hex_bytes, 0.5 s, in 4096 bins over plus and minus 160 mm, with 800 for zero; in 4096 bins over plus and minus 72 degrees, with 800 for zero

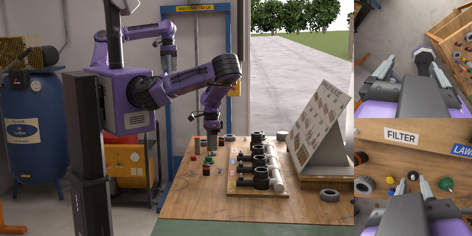R 131 519 1624, 0 100 0, 19 0 -98, 36. L -51 226 2114, 0 100 0, 54 0 -84, 94. Base. Camera 553, -1 23 97, 100 4 0

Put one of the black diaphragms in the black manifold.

8007FF8C27FE7FF80F9E7800800800800800800000800800800
